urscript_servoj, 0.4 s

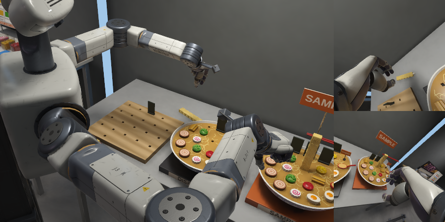R joints 123 72 -124 114 62 -46 51, 580 -328 311, 21 2 -98, 97 9 21, 35, tips 15 22 125, 24 72 125, 7 71 125, -10 40 66, -22 39 60. L joints 93 31 -96 85 49 -92 85, 673 223 261, 1 20 -98, -84 -53 -12, 16, tips 15 -32 124, 24 -62 125, 6 -62 126, -10 -40 66, -21 -39 60. Torso joints 778. Base. Camera 44 -757 888, 36 74 -56, 91 -42 3
servoj([2.1440, 1.2502, -2.1642, 1.9931, 1.0816, -0.7986, 0.8814]) # right
rq_move(163) # right
set_thumb([0.015, 0.022, 0.125]) # right
set_index([0.024, 0.072, 0.125]) # right
set_middle([0.007, 0.071, 0.125]) # right
set_ring([-0.010, 0.040, 0.066]) # right
set_little([-0.022, 0.039, 0.060]) # right
servoj([1.6216, 0.5466, -1.6830, 1.4854, 0.8507, -1.5993, 1.4758]) # left
rq_move(214) # left
set_thumb([0.015, -0.032, 0.124]) # left
set_index([0.024, -0.062, 0.125]) # left
set_middle([0.006, -0.062, 0.126]) # left
set_ring([-0.010, -0.040, 0.066]) # left
set_little([-0.021, -0.039, 0.060]) # left
set_torso([0.778])
set_base([0.000, 0.000, 0.0000])

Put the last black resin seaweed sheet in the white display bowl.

servoj([2.1439, 1.2506, -2.1644, 1.9937, 1.0806, -0.7991, 0.8816]) # right
rq_move(162) # right
set_thumb([0.015, 0.021, 0.125]) # right
set_index([0.024, 0.071, 0.125]) # right
set_ring([-0.010, 0.040, 0.065]) # right
set_little([-0.021, 0.039, 0.059]) # right
servoj([1.6089, 0.7215, -1.7620, 1.6168, 0.8321, -1.6356, 1.3952]) # left
set_index([0.024, -0.063, 0.126]) # left
set_base([0.000, 0.000, 0.0003])
